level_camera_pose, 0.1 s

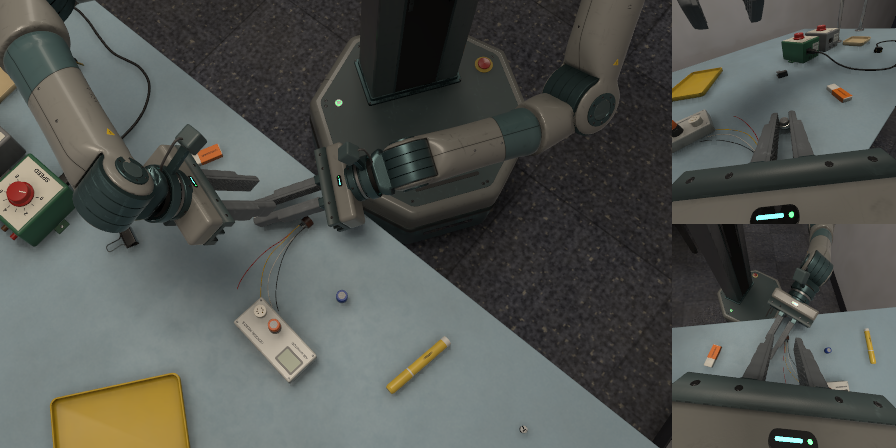R -122 947 357, 51 81 29, 55 -5 -83, 36. L -132 1097 385, -91 39 -16, -18 0 98, 18. Camera 1122, -1 95 32, 100 1 0
R469737339551581529555495417036 L467774346409539484482500598018

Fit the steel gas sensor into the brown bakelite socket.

L467774346409539483482500598000
